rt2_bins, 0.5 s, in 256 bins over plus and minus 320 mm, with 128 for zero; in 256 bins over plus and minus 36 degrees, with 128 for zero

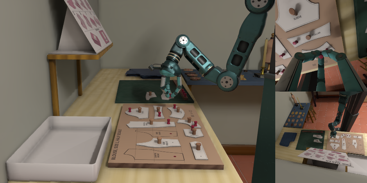R 321 246 95, 0 -1 -100, 19 -98 1, 6, tips 0 -11 151, 9 5 152, -10 6 151. Base. Camera -716 971 455, 85 -46 -27, -47 -88 0

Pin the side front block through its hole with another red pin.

0 80 162 128 127 130 166 255 128 128 128 128 128 128 128 128 128 128 128 128
